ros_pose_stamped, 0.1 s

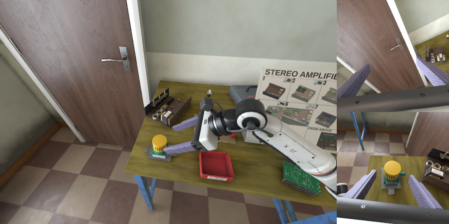R 428 -87 919, 36 63 -69, 87 -49 1, 90. L 359 305 1289, 92 -23 -32, -34 -88 -33, 128. Base. Head -11 43. Camera 151 -16 1318, 72 -14 -68, -19 -98 0
right_pose: {position: {x: 0.4280, y: -0.0870, z: 0.9193}, orientation: {x: -0.792, y: -0.466, z: -0.342, w: 0.197}}
right_gripper: {position: 0.0900}
left_pose: {position: {x: 0.3594, y: 0.3051, z: 1.2893}, orientation: {x: -0.777, y: 0.242, z: -0.580, w: 0.030}}
left_gripper: {position: 0.1280}
base: {forward: 0.0000, left: 0.0000, turn_left: 0.000}
head: {pan: -0.193, tilt: 0.752}

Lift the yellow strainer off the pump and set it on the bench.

right_pose: {position: {x: 0.4377, y: -0.0680, z: 0.8991}, orientation: {x: -0.792, y: -0.466, z: -0.342, w: 0.197}}
left_pose: {position: {x: 0.3597, y: 0.3053, z: 1.2892}, orientation: {x: -0.777, y: 0.242, z: -0.580, w: 0.030}}
